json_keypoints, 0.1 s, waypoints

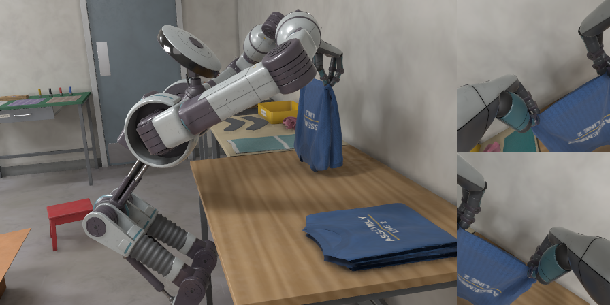R 655 166 375, 9 4 -99, 93 35 10, 0, tips 22 45 154, 30 62 155, 9 61 155. L 581 358 374, 10 4 -99, -93 -34 -10, 0, tips 22 -47 153, 30 -64 155, 7 -62 153. Base. Camera 540 -1544 608, -16 95 -28, 99 15 -5
{"right": {"points": [643.8, 160.5, 494.4, 645.5, 162.1, 374.0, 664.2, 169.0, 376.1], "thumb": [21.7, 45.0, 154.2], "index": [29.7, 62.3, 154.8], "middle": [9.1, 61.5, 154.6]}, "left": {"points": [569.7, 353.8, 493.4, 571.8, 354.8, 373.0, 590.5, 361.7, 375.1], "thumb": [21.7, -46.5, 153.1], "index": [29.8, -64.3, 154.8], "middle": [7.1, -62.1, 152.9]}, "base": [0.0, 0.0, 0.000]}

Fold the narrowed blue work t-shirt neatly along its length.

{"right": {"points": [662.9, 167.5, 497.7, 665.3, 169.5, 377.3, 684.0, 176.4, 379.5], "thumb": [25.8, 85.2, 136.1], "index": [28.2, 36.2, 142.3], "middle": [6.9, 50.1, 148.1]}, "left": {"points": [589.9, 361.3, 495.9, 592.0, 361.5, 375.5, 610.7, 368.4, 377.5], "thumb": [26.1, -82.3, 136.6], "index": [28.1, -40.3, 142.8], "middle": [6.9, -53.6, 148.2]}, "base": [0.0, -0.2, 0.000]}
